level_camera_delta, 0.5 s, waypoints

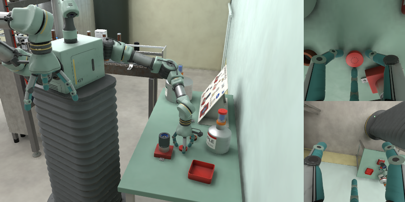R -325 398 793, 0 100 0, 54 0 84, 142, tips 0 -82 147, 71 41 147, -71 41 147. L 182 903 1204, 0 100 0, -4 0 -100, 62, tips 0 39 147, 34 -19 147, -34 -19 147. Base. Camera 1680, 1 46 89, 100 -1 0

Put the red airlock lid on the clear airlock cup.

R500500500500500500500 L500503500500500500480t500488500i491505500m507503500 B500500500
